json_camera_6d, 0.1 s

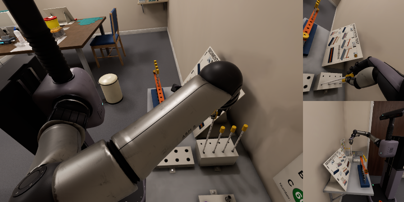R 183 36 433, 10 73 67, 63 -57 53, 5, tips 13 30 104, 20 46 105, 5 48 105, -8 34 49. Base. Camera 1437, -9 -73 -67
{"arm": {"position": [0.183, 0.036, 0.433], "rotation": [-0.773, -0.372, 0.514, 0.627, -0.569, 0.531], "gripper": 0.005, "thumb": [0.013, 0.030, 0.104], "index": [0.020, 0.046, 0.105], "middle": [0.005, 0.048, 0.105], "ring": [-0.008, 0.034, 0.049]}, "base": [0.000, 0.000, 0.000]}

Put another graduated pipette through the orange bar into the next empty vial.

{"arm": {"position": [0.170, -0.011, 0.416], "rotation": [-0.756, -0.387, 0.527, 0.647, -0.560, 0.517], "gripper": 0.000, "thumb": [0.014, 0.037, 0.102], "index": [0.019, 0.043, 0.104], "middle": [0.005, 0.043, 0.103], "ring": [-0.008, 0.034, 0.048]}, "base": [0.000, 0.000, 0.000]}
